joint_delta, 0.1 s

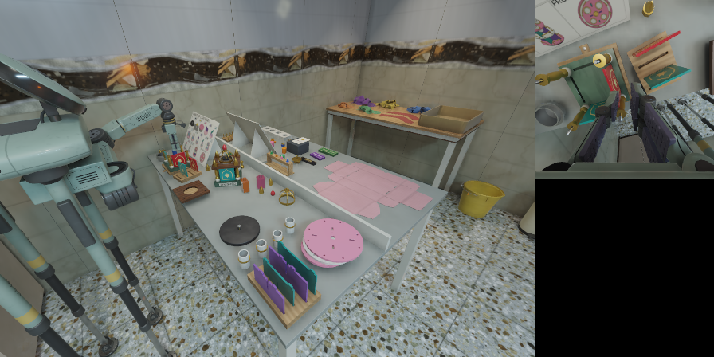R joints -96 108 75 88 73 104 21, 570 397 166, 1 0 -100, -31 -95 0, 18. Torso joints 575. Base. Camera 265 -942 663, 51 70 -51, 79 -61 -4

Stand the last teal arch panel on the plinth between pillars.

R493487481548501509617500 B500500500
